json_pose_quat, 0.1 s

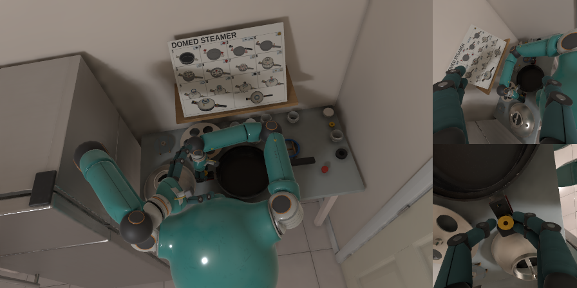R 348 46 946, -1 0 -100, -93 37 2, 27, tips 0 -23 145, 12 21 146, -12 22 146. L 103 10 1434, 70 -55 -45, -67 -29 -68, 126, tips 0 75 145, 12 -74 147, -12 -74 147. Base. Camera -279 -93 2178, 53 5 -85, -11 -99 -12
{"right": {"position": [0.348, 0.046, 0.946], "rotation": [0.005, 0.562, -0.827, -0.006], "gripper": 0.027, "thumb": [0.000, -0.023, 0.145], "index": [0.012, 0.021, 0.146], "middle": [-0.012, 0.022, 0.146]}, "left": {"position": [0.103, 0.010, 1.434], "rotation": [0.051, -0.613, 0.592, -0.521], "gripper": 0.126, "thumb": [0.000, 0.075, 0.145], "index": [0.012, -0.074, 0.147], "middle": [-0.012, -0.074, 0.147]}, "base": [0.000, 0.000, 0.000]}

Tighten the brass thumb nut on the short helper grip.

{"right": {"position": [0.348, 0.045, 0.947], "rotation": [0.006, 0.742, -0.670, -0.004], "gripper": 0.029, "index": [0.012, 0.023, 0.146], "middle": [-0.012, 0.023, 0.146]}}
